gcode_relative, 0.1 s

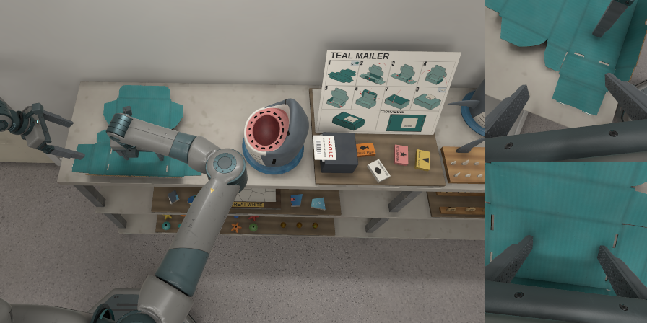R 648 -103 16, 14 0 -99, 0 -100 0, 109. L 668 116 93, 20 -44 -87, -88 -47 4, 128. Base. Camera 70 -450 1230, 42 0 -91, 2 -100 0

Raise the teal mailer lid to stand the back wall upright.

T1 G91 G1 X-0.3 Y0.2 Z0.4 A0.0 B-2.2 C0.2 S110.0
T2 G91 G1 X17.6 Y-1.5 Z-3.4 A-3.8 B-1.4 C-3.8 S128.0
